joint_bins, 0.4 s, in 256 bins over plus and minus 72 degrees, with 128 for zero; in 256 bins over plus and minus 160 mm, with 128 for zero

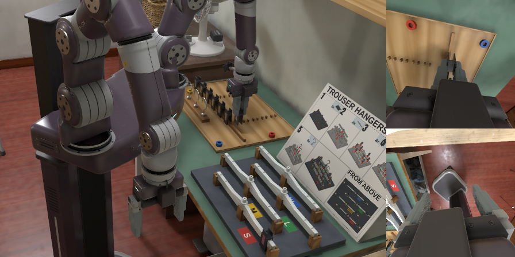R joints 20 4 27 124 0 25 12, 310 -277 212, 0 0 -100, -52 -85 0, 94. L joints 58 20 40 110 -1 10 -96, 214 438 106, 0 1 -100, -63 -78 -1, 18. Torso joints 768. Base. Camera 693 -936 931, -36 76 -53, 89 46 6

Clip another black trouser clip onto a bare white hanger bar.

128 128 128 128 128 128 128 255 95 120 125 134 127 132 162 0 128 128 128 128
